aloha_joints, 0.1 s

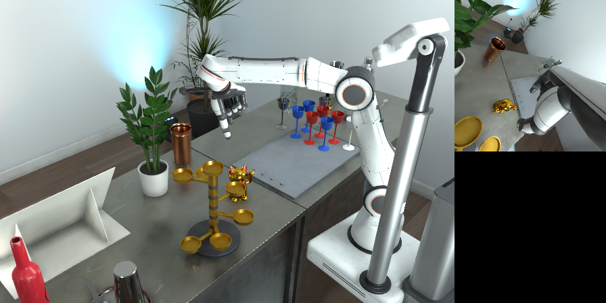R joints -34 16 80 -72 107 42, 582 195 342, -16 -15 -98, 73 -68 -2, 55, tips 22 14 176, 21 119 178, 9 62 105, -14 57 94, -31 56 84. Torso joints 585. Base. Camera -532 1072 1115, 67 -52 -53, -61 -79 0
[-0.598, 0.274, 1.393, -1.249, 1.862, 0.729, 0.40, 0.022, 0.014, 0.176, 0.021, 0.119, 0.178, 0.009, 0.062, 0.105, -0.014, 0.057, 0.094, -0.031, 0.056, 0.084, 0.585, 0.000, 0.000, 0.000]

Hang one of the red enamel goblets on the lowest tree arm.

[-0.499, 0.223, 1.494, -1.210, 1.740, 0.743, 0.40, 0.022, 0.013, 0.176, 0.021, 0.119, 0.178, 0.009, 0.062, 0.105, -0.014, 0.057, 0.093, -0.030, 0.056, 0.084, 0.585, 0.000, 0.000, 0.000]
